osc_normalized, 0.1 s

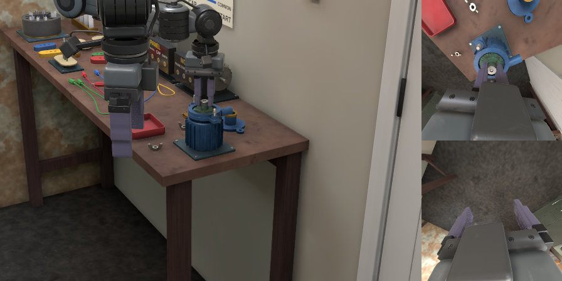R 363 -552 1175, 0 0 -100, 0 -100 0, 94. L 422 154 956, 0 0 -100, 100 -5 0, 20. Base. Camera 557 -1520 1622, -6 90 -42, 100 8 1

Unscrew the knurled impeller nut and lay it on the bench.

[0.000, 0.000, 0.000, 0.000, 0.000, 0.000, -1.00, 0.000, 0.000, 0.002, 0.001, -0.001, 0.334, 1.00, 0.000, 0.000, 0.000]
